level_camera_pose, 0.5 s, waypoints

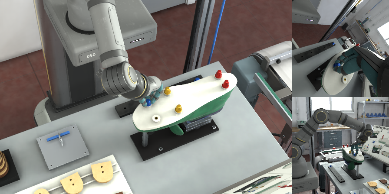R 56 1032 729, 0 100 0, 76 0 64, 8, tips 12 27 105, 19 46 105, 6 49 106. Base. Camera 1223, 4 81 58, 100 -5 0
R514758432500600500576500564008t500500500i500500500m500500500 B500500500

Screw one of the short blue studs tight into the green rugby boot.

R514758432500600500589500454000t502520492i499493497m499488494
